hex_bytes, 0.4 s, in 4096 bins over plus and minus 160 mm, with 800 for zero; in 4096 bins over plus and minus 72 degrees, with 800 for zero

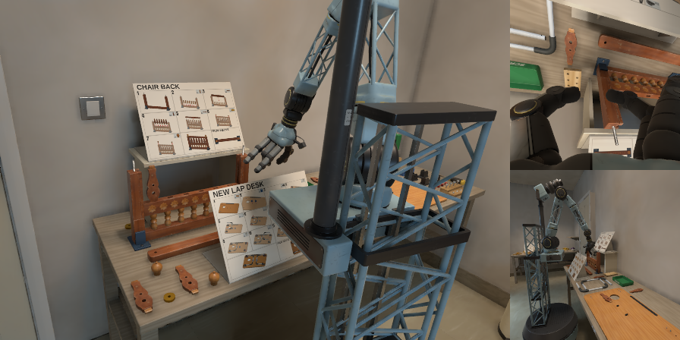R 99 459 1291, -25 96 14, -71 -8 -70, 41, tips 0 -36 158, 30 122 159, 0 28 160, -30 124 157. Base. Camera 1469, 2 35 93, 100 -6 0

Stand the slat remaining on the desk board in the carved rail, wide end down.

9F23B389C8658139D1C19800826801800800800800800800800800800800800800
